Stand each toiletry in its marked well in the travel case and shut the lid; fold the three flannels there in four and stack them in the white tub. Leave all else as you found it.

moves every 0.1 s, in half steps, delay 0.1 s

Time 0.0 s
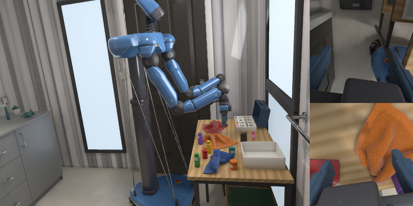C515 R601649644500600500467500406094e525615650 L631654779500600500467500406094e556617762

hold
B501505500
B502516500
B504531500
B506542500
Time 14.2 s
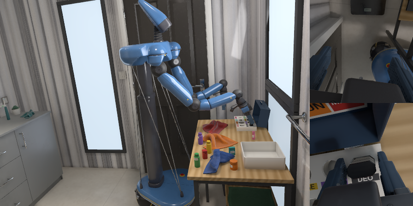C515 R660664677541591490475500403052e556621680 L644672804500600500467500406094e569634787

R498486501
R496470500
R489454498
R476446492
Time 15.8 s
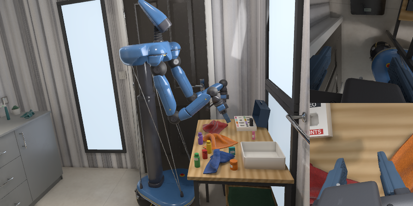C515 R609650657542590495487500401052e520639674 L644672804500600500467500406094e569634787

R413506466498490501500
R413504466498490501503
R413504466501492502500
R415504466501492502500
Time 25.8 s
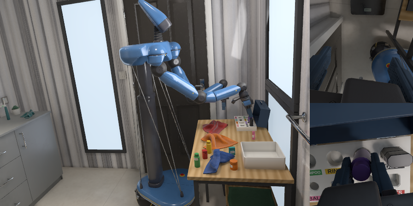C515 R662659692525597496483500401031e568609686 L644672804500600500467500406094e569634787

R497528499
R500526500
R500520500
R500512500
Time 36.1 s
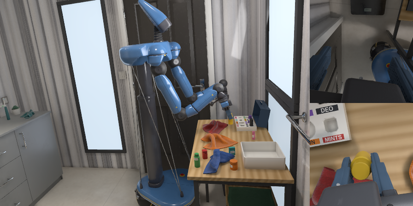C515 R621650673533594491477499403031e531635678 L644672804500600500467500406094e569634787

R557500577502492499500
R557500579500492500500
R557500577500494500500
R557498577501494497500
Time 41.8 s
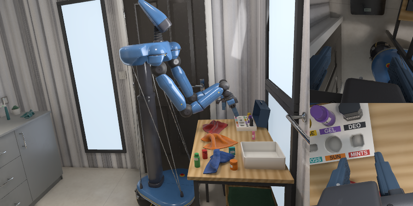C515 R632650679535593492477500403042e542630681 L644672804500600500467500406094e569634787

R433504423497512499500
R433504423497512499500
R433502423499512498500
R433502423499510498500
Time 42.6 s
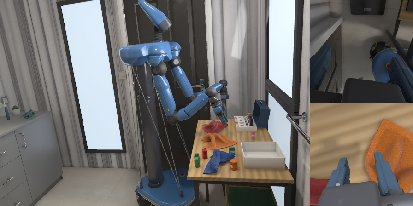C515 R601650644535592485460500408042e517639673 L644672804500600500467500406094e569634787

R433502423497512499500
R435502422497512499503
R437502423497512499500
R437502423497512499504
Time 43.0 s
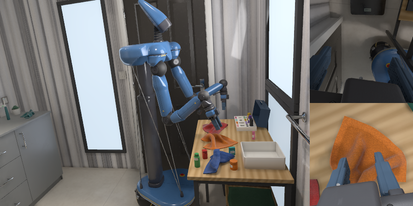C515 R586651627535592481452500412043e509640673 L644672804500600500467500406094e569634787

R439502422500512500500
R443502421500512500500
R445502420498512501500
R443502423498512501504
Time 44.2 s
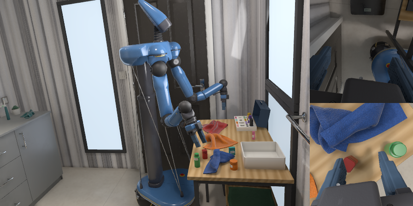C515 R547652575531591471431501428054e507638659 L644672804500600500467500406094e569634787

R460510444498502501500
R475508462
R487504481
R496500495
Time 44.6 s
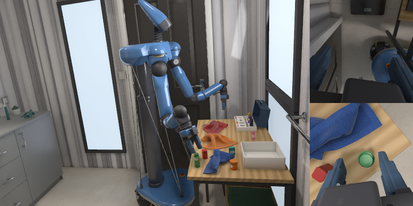C515 R539655564530591471430500428054e506637652 L644672804500600500467500406094e569634787

hold
hold
hold
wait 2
R502500499
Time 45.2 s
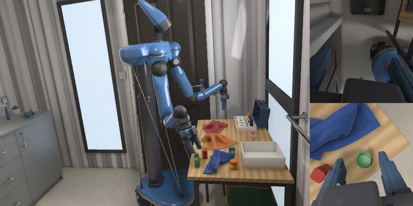C515 R539655564530591470430500428054e506636651 L644672804500600500467500406094e569634787

hold
hold
hold
R500506500
R499514498
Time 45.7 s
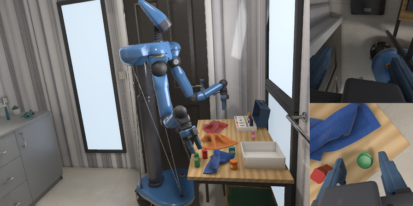C515 R540655564530591470430500428054e506636651 L644672804500600500467500406094e569634787

R499524498
R499532498
R499538498
R499536496
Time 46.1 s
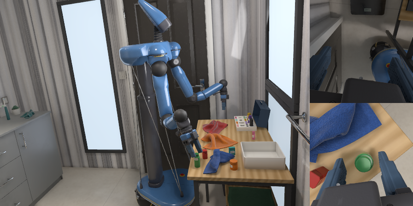C515 R540661563530591470430500428054e506637653 L644672804500600500467500406094e569634787

R497528499
R498518501
R500508500
hold
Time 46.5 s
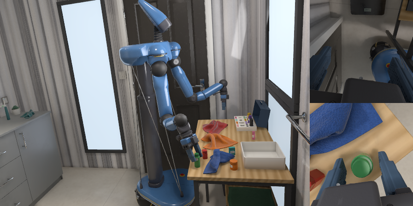C515 R539667563530591470430500428054e505637655 L644672804500600500467500406094e569634787

hold
R499498498500500500497
hold
R500500500
hold
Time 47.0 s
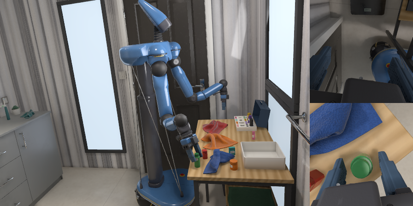C515 R539667562530591470430500428054e505637654 L644672804500600500467500406094e569634787

hold
R500500500500500500497
hold
R500498500500500500497
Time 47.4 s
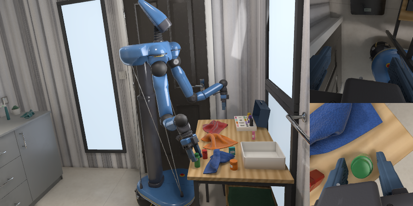C515 R539667563530591470430500428048e505637654 L644672804500600500467500406094e569634787

hold
R500500500500500500497
hold
R498500501500500500497
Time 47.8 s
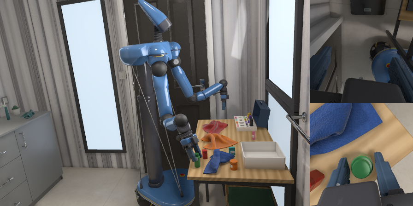C515 R539667563530591470430500428042e505637654 L644672804500600500467500406094e569634787

hold
R500498500500500500497
hold
R500500500500500500497
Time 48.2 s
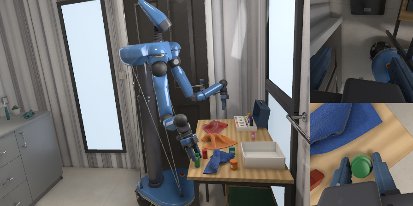C515 R539667563530591470430500428036e505637654 L644672804500600500467500406094e569634787

hold
R500500500500500500497
hold
R500498500500500500497
hold
R500500500500500500497
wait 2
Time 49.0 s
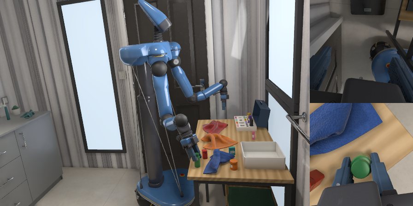C515 R539667563530591470430500429031e505637654 L644672804500600500467500406094e569634787

R500486500
R501472502
R502456506
R507444512
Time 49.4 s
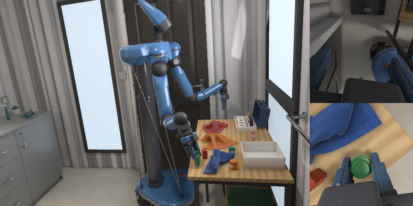C515 R540663563530591470430500429031e505637654 L644672804500600500467500406094e569634787

R519440529
R533444548
R543458565502496499500
R551474575502492499500
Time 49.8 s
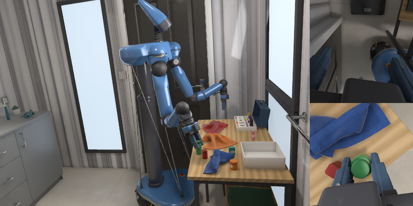C515 R545650571530591470430500428031e507637654 L644672804500600500467500406094e569634787

R555486580500490500500
R559496583500486500500
R559500585500486500500
R560502586500486500500
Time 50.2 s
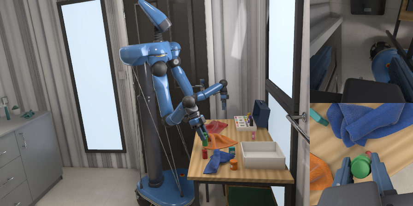C515 R558648589532591473437499422031e508639662 L644672804500600500467500406094e569634787

R560502586502484499500
R559500585502486499500
R559500585502486499500
R560500586501486497500
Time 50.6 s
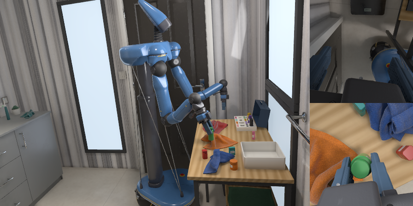C515 R571648608535591477445500416031e507640670 L644672804500600500467500406094e569634787

R560500586499486498500
R560500586500484500500
R559500585502484499500
R559502585502486499500
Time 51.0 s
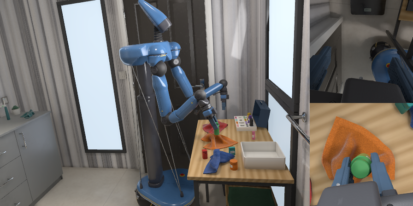C515 R585648627537591481455499411031e507640673 L644672804500600500467500406094e569634787

R560502586502486499500
R559500585500486500500
R559500583500486500500
R559500583502486499500
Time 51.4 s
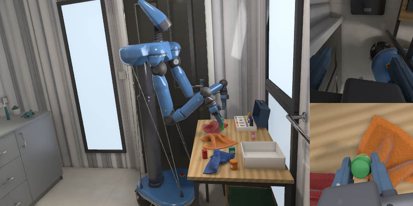C515 R598648646539591484465499407031e511640675 L644672804500600500467500406094e569634787

R558500581501488497500
R556502582501490497500
R555502580502488499500
R555502580500488500500
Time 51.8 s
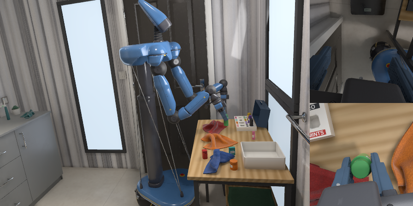C515 R611649665540591488473500404031e519639676 L644672804500600500467500406094e569634787

R553502580500488500500
R553502580502488499500
R555502580502490499500
R555502580500490500500
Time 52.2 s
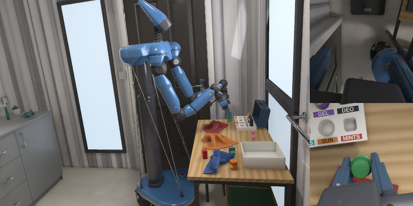C515 R623650683541591492482500402031e528636680 L644672804500600500467500406094e569634787

R553502580500488500500
R553500580502488499500
R553500580502488499500
R553502580501488497500
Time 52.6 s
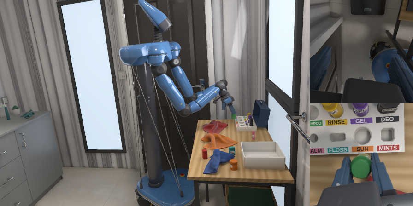C515 R636650701541591496490500401031e539631687 L644672804500600500467500406094e569634787

R553502580499490498500
R554502576500490500500
R558502564502490499500
R561504548502492499500
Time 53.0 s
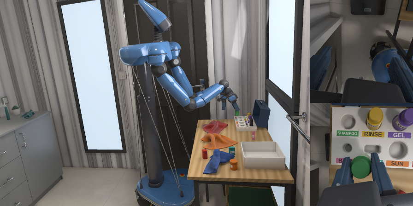C515 R648651718542591499498500400031e550624694 L644672804500600500467500406094e569634787

R565508525
R569510502
R567512490
R557514487
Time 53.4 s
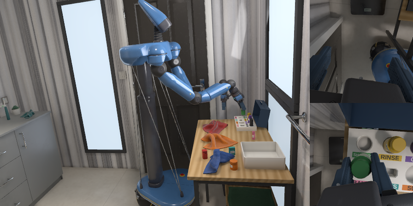C515 R663653723542591500501500400031e562614699 L644672804500600500467500406094e569634787

R539516490
R520512490
R508506493
hold
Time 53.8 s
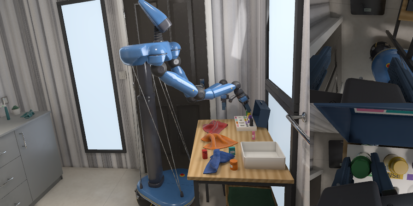C515 R670657721542591500501500400031e569606699 L644672804500600500467500406094e569634787

hold
R500504500
R500510500
R498518501
